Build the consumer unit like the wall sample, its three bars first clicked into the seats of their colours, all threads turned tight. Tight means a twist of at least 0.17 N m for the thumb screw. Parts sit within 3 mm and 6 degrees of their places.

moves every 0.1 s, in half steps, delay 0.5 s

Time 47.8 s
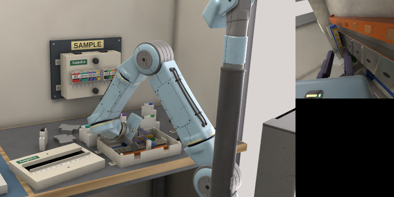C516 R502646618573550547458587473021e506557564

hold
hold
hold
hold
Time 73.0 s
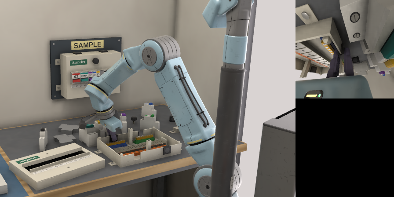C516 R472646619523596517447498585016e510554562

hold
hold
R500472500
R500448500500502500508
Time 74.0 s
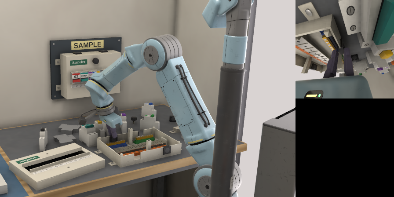C516 R472639619522596516448498585022e513552560

R544498541500564516500
R542502542500564516500
R542506542499564514500
R542510542498564515500
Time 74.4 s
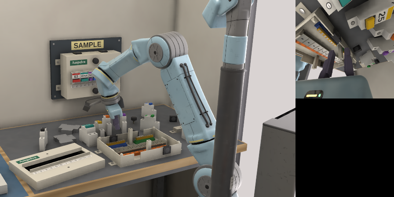C516 R476634623518598513477492597025e516551561

R538518536497560514500
R530524526496552509500
R516530516497538507500
R508530509499526505500
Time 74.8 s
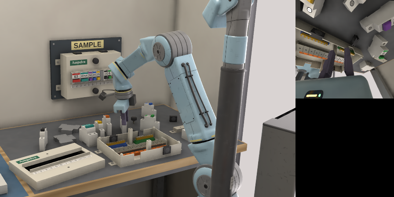C516 R487633633509599507531491594025e520551565

R501518502499512503500
hold
hold
hold
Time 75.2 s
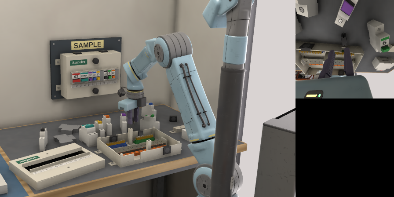C516 R494637640502600502568497573025e520553570

R500516500500496500500e503502510
R499530498497494499500
R502532499497494499500
R499524498
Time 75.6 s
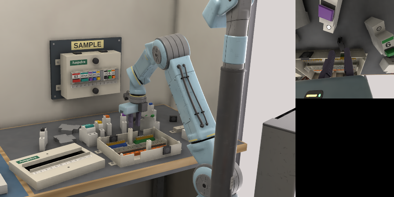C516 R495641641500600502574499567025e519554571

R500518500
R500516500500500500483
R499508498
R498502497
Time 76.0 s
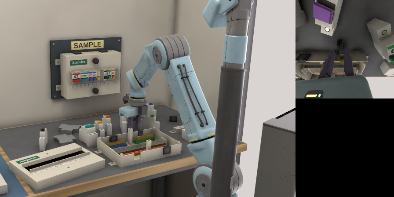C516 R495645641500600500572499569025e519555573

hold
R500500500
hold
R500500500500500500495
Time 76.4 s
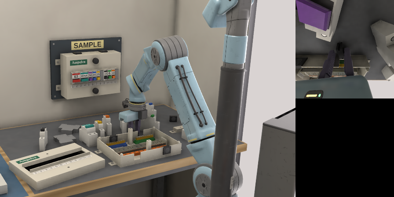C516 R495649641500600500572499570018e518556574

hold
hold
R500492500
R500484500500498500500
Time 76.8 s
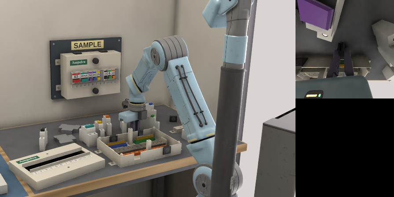C516 R494649640500600500571499570012e518556574

R500480500500486500500
R500482500500470500500
R500478500500454500500
R499472498500444500500
R499468498500440500500
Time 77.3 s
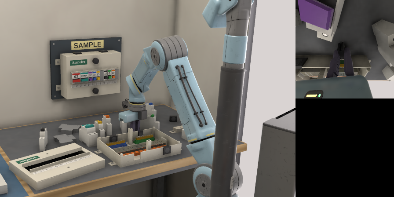C516 R495648640500600501571499570012e519555574

R501470497500438500500
R501470495500436500500
R503470493500436500500
R505476490500436500500
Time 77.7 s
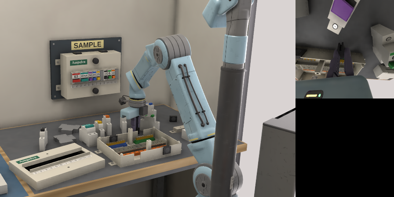C516 R494643640500600501551499586012e522554573

R510482485500436500500
R511494479500442500500
R510506482500450500500
R507516489500462500500
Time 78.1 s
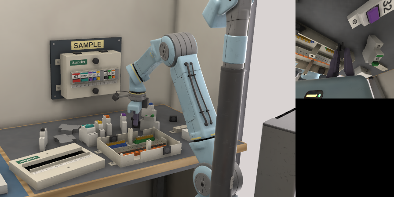C516 R495636639500600501506499600012e526551571

R504518495500476500500
R502514499500488500500
hold
hold
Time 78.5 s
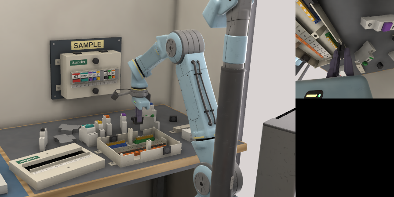C516 R497634636500600501461499592012e531549569

hold
R502506499
R502512499
R502514499
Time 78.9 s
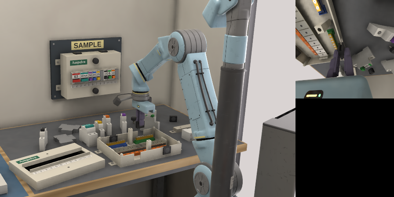C516 R497637635500600501447499585012e531549569

R500514500
R500516500
R500520500
R500522500
R500522500e501506513
